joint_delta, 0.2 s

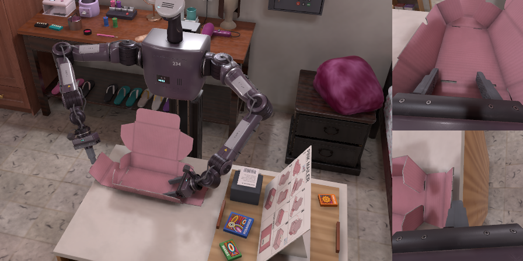R joints 96 73 -112 111 -43 4 -57, 504 -245 57, 35 41 -84, 14 -91 -39, 0. L joints 83 48 -119 80 -10 47 -125, 536 112 17, 0 -87 -50, -100 0 0, 73. Torso joints 727. Base. Camera 1827 580 1450, -75 -20 -63, -27 96 1

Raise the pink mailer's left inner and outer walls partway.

R546403507397397678572501 L495492487498494478491500 T499
